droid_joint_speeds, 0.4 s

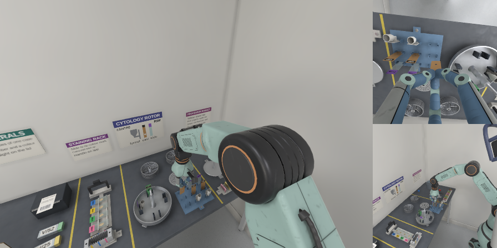R joints -19 29 87 -4 55 -67, 507 180 145, 1 0 -100, 2 100 0, 0, tips 0 -7 147, 7 4 146, -8 5 146. Torso joints 246. Base. Head -5 30. Camera 65 202 720, 87 -8 -49, -9 -100 0

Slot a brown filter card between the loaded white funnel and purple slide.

[-0.39, -0.13, -0.10, -0.06, 0.28, -1.33, 1.00, 0.000, 0.000, 0.000, 0.000, 0.000, 0.000, 0.000, 0.000, 0.000, 0.000, 0.000, 0.000, 0.000, 0.00, 0.00]
